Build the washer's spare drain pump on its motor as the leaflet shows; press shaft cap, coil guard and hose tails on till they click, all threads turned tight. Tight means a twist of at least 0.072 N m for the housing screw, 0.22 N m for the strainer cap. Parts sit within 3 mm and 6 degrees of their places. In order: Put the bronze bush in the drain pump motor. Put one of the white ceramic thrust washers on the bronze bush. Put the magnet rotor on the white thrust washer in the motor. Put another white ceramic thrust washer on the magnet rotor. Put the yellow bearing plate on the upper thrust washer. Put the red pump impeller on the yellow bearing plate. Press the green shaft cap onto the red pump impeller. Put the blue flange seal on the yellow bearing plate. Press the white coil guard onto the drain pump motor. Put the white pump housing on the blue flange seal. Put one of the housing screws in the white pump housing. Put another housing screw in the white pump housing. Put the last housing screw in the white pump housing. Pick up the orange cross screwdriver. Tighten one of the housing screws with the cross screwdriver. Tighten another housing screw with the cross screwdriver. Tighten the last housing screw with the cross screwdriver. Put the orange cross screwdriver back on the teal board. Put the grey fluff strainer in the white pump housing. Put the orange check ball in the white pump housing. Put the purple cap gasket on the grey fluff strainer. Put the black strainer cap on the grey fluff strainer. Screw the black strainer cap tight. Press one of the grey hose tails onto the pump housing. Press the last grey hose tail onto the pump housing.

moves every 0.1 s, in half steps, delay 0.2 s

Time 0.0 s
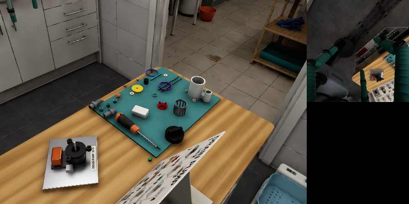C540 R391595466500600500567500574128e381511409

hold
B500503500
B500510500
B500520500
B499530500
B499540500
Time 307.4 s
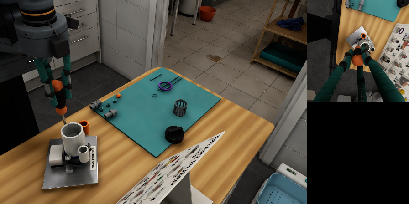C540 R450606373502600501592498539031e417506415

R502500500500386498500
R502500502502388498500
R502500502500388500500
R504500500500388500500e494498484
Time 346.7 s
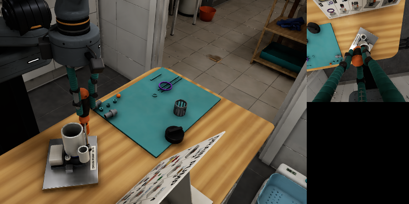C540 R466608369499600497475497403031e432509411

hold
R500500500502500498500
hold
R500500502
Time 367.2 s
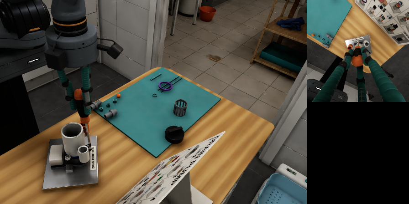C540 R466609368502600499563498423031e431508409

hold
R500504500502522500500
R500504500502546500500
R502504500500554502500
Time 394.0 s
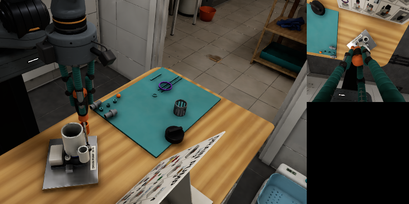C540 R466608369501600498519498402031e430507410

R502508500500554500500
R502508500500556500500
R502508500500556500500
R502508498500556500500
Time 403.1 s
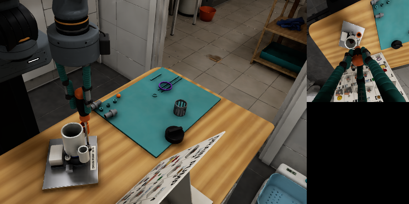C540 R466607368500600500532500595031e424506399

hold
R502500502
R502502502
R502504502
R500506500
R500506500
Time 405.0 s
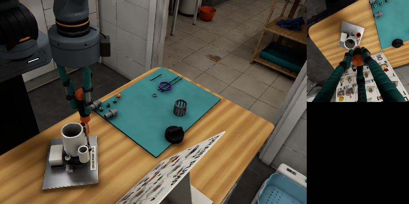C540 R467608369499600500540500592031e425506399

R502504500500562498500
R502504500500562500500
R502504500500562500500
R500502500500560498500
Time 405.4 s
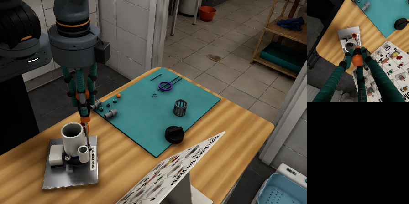C540 R467608369500600500576500565031e426507401

R500502500500560498500
R502502498500562500500
R502502498500562500500
R502502498500560500500
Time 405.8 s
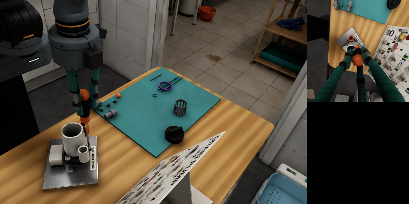C540 R467608369500600500597500524031e428507402

R500502500500560500500
R500502500500560498500
R500502500500560500500
R502502498500560500500
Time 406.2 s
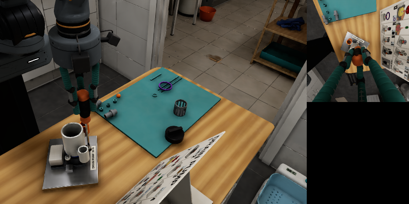C540 R467608368500600501597500477031e429507403

R502502498500560500500
R500502500500560498500
R500502500498560498500
R502502500500560500500
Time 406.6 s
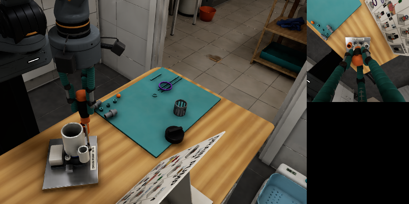C540 R467608368500600501577501436031e430507404

R502502498500560500500
R500502498500558498500
R500502498500544498500
R502502498500528498500
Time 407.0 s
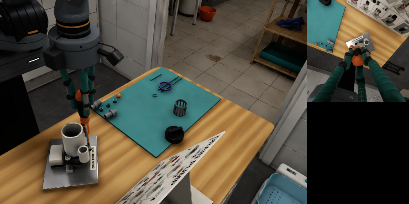C540 R467608368500600500541500409031e431508406

R502502500500522500500
R502502500498520500500
R500502500498520498500
R500504498500520498500
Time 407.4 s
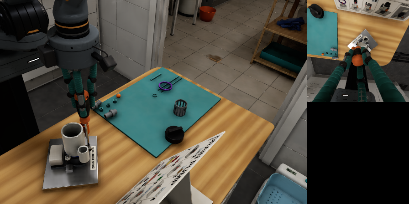C540 R467608368500600500516500401031e431508406

R502504498500520498500
R502504498500520500500
R502504500500520500500
R500502500500520498500
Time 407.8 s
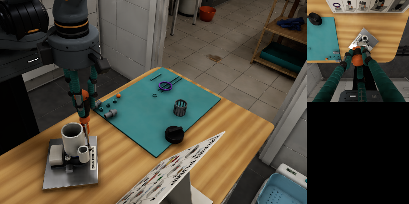C540 R466608368500600500500500400031e431508407

R500502500500520498500
R500500500500500500500
hold
hold
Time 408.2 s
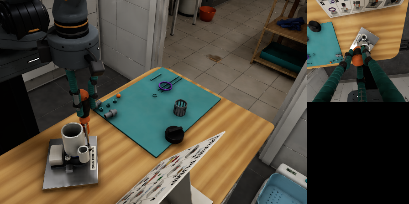C540 R466608368500600500486500401031e431508407

hold
hold
hold
R500496500500496500500
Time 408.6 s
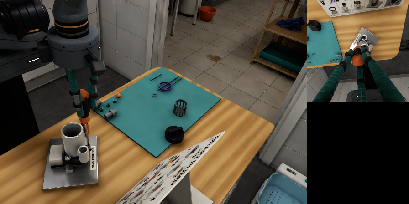C540 R466608368500600500489500401031e431508407

R500492500500492500500
R500486500
R500482500
R500488500
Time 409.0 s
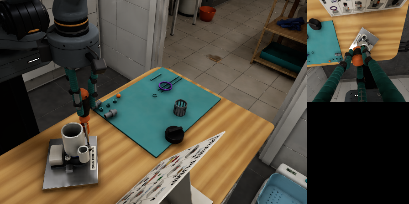C540 R466607368500600500492500400031e431508407

R500496500
hold
hold
R500482500
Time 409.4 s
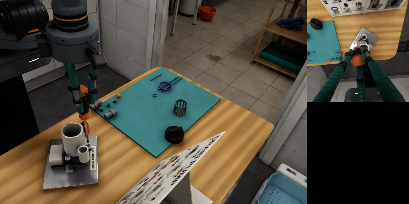C540 R466605368500600500492500400031e430507408

R500464500
R500446500
R500434500
R500432500
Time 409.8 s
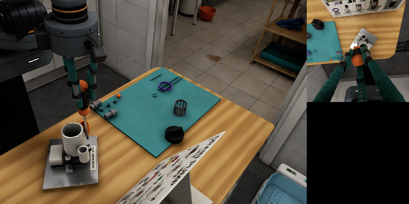C540 R466600368500600500492500400031e429507409

R502440500500498502500
R510460496496490506500
R520480494494480512500
R536504490490468520500
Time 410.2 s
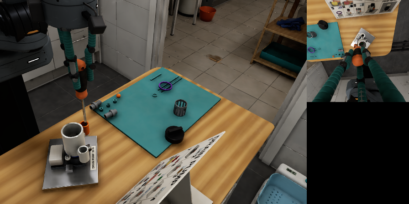C540 R467586368499600499494499400031e426506410

R546522486486458524500
R538538486486456526500
R522546490488460524500
R508540494492472516500
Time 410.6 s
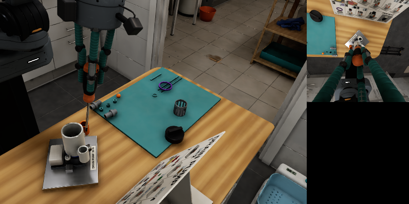C540 R475588365485598489520492402031e436509407

R500526496496484508500
R498512498498494504500
R498504498
hold
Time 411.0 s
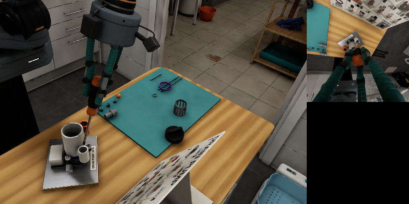C540 R476595364476595480539491408031e444511407

hold
hold
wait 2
R500510500500500502500
R500518500
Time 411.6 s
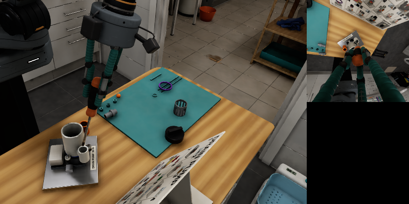C540 R476596363476595480539491408031e444512407

R500522500502500502500
R500524500
R498524498
R496524498
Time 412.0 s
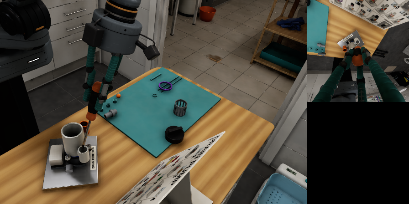C540 R476600363474595481539492408031e446512406

R498522498
R498518498
R500510500
hold
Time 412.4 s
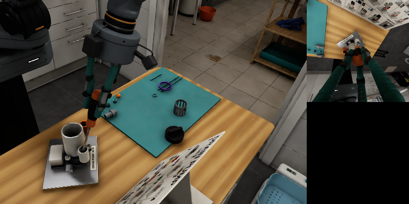C540 R476605363474595481539492408031e447513405

hold
hold
R498502498
R498506498
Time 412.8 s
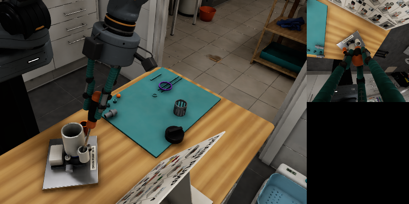C540 R476606363475595481539492408031e448513405

R498510498
R500510500
R500510500
R500510500
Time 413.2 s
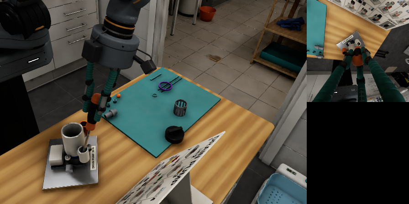C540 R475607363474595481539492408031e448514405

R500510500
R500500500
hold
hold
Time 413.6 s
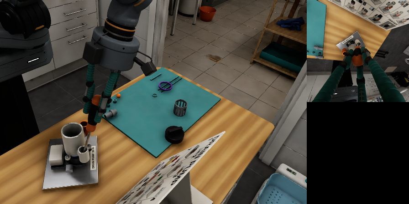C540 R475608363474595480539492408031e449514405

hold
hold
hold
R500500500500500500525
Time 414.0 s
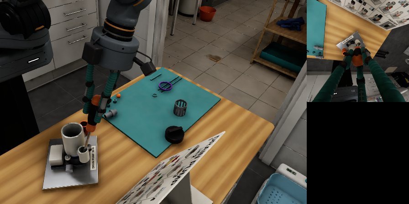C540 R475608363475595481539492408031e448514404

hold
hold
hold
hold
hold
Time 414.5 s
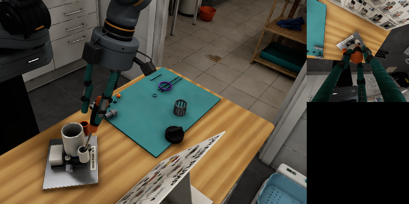C540 R475608363475595481539492408043e448514405

hold
hold
R504482504
R510462508
R516446510
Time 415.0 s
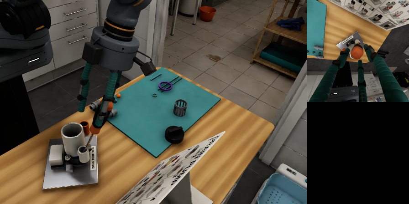C540 R475608363475595481539492408056e448514405

R518438512502500500514
R516444512504498500500
R512458508508492498500
R506470502520480492500
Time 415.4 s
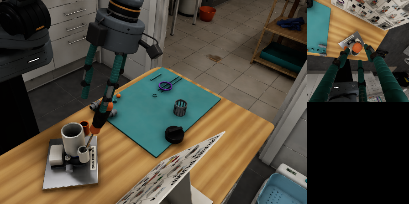C540 R478597365475595481539492408057e447513406

R504478498532470486500
R496492486540462480500
R490506478546454474500
R486518474548446466500
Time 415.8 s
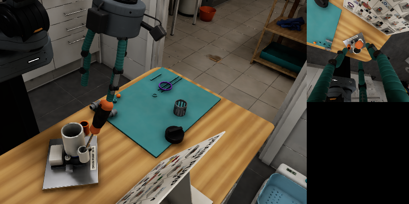C540 R480590366482598492551502414070e443511402

R486524474550442456500
R486526476548442448500
R486528476544444442500
R488530476540448436500
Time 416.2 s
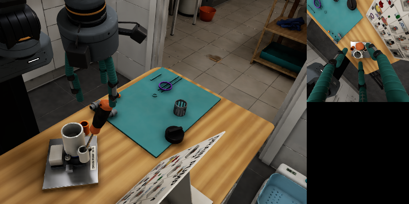C540 R478593361504597525582511444070e436511386

R488530478536452432500
R488530480532456428500
R488530480528462428500
R490526486522472434500
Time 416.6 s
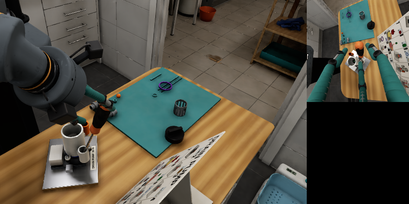C540 R475599356527576559596479482070e430518360

R494524494518480442500
R500516502512488458500
R502508506506494474500
R502504506502496488500
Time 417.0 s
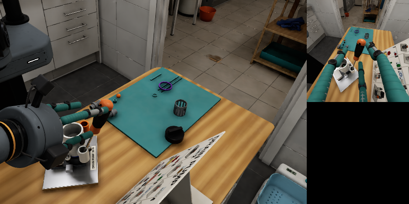C540 R473605353542545578577437495070e426533337

R500502504500498496500
R500500500
hold
hold
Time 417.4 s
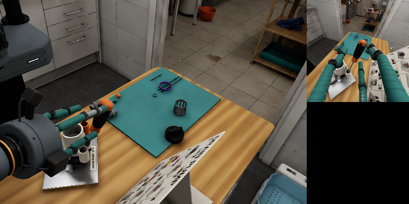C540 R473606354544537581569427496070e426537333

hold
hold
R512504496510496506500
R522508494518492512500
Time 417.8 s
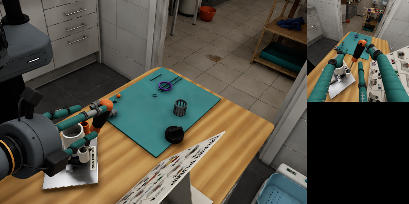C540 R473606354545538581569427496070e426537333

R524514498516492510500
R520512510512496506500
R516510526
R516512536
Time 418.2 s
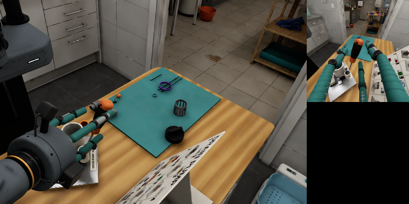C540 R478608354538532587574433492070e431545330

R514510528
R508506516500500500461
R502502506
hold
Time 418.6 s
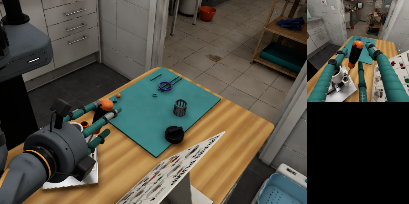C540 R481610360538530588574433491070e435546332

hold
hold
hold
hold
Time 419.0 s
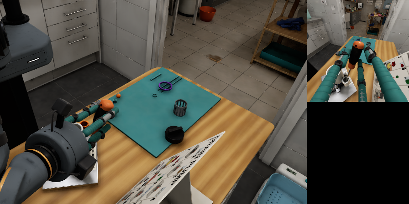C540 R481610360538530588574434491048e435545332

hold
hold
R506482500
R510460502
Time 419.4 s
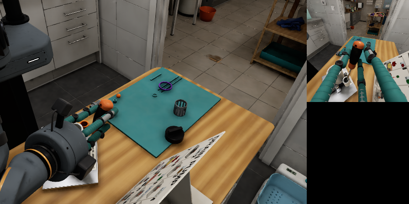C540 R481610360537530588575434491046e435545332

R512440506
R512434510
R512448512490496496500
R512474520480492492500
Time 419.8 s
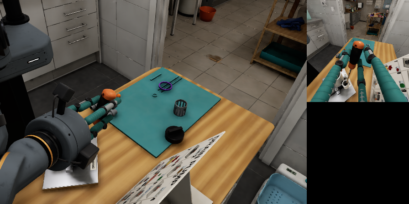C540 R483601361538531587574434492045e434540335

R514508538466488486500
R514538554452482482500
R512564568436470482500
R512582576424460482500
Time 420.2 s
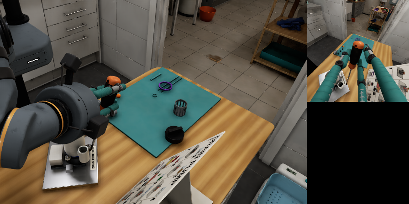C540 R485598368535545582568428511045e435530345

R512590576422452486500
R510592574422446492500
R508594570424440498500
R508594568428436504500e561496640
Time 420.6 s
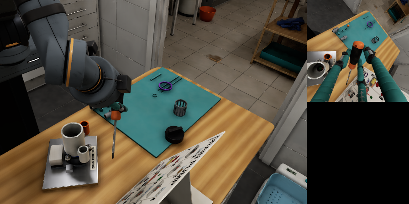C540 R488617384520580556546442567045e441518370

R510594566436434510500
R512594566444434514500
R512586556468440506500
R510574542492450500500
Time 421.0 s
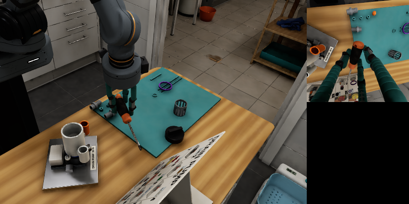C540 R490638400499599514504486599045e455517399

R504554520502464500500
R502536506502478498500
R500518502502490498500
R498508502
